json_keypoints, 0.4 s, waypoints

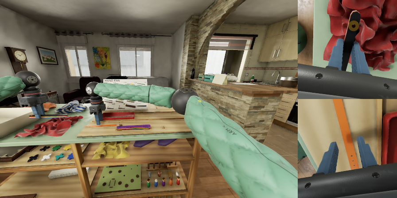R 677 411 48, 0 0 -100, 97 24 0, 36. L 592 720 108, 0 0 -100, 98 21 0, 16. Camera 153 21 372, 95 13 -29, 13 -99 1
{"right": {"points": [677.3, 411.2, 168.4, 650.2, 404.1, 48.5, 704.5, 417.4, 48.4]}, "left": {"points": [591.9, 719.6, 228.5, 609.1, 723.5, 108.4, 574.1, 715.9, 108.5]}}

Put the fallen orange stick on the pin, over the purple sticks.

{"right": {"points": [666.9, 461.8, 170.4, 639.3, 455.2, 50.5, 693.6, 468.0, 50.3]}, "left": {"points": [591.7, 717.3, 228.5, 607.1, 720.9, 108.5, 576.8, 714.3, 108.4]}}
